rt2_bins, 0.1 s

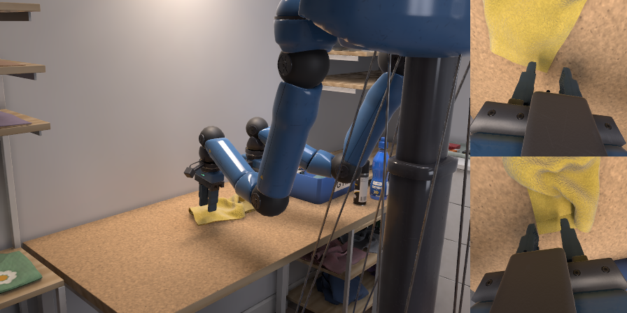R 502 -72 70, 7 0 -100, 100 -1 7, 37. L 503 132 67, 9 -1 -100, -99 11 -9, 39. Base. Camera -602 1085 615, 69 -67 -26, -69 -72 1

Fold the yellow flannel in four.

0 129 130 122 126 132 128 158 130 129 121 128 131 115 149 128 128 128
